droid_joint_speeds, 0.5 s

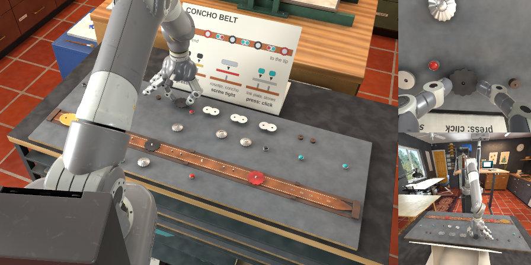R joints 13 52 6 85 -20 51 -90, 680 -98 43, 0 0 -100, 30 95 0, 37, tips 0 -32 176, 30 123 159, 0 29 178, -30 125 157. Torso joints 830. Base. Camera -344 -231 958, 69 5 -73, 7 -100 1

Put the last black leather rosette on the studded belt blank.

[0.00, 0.00, 0.00, -0.01, 0.00, 0.00, 0.00, 0.85, 0.000, 0.015, 0.000, 0.000, 0.000, 0.000, 0.000, -0.012, 0.000, 0.000, 0.000, 0.000, 0.000, 0.000, 0.000, 0.000]
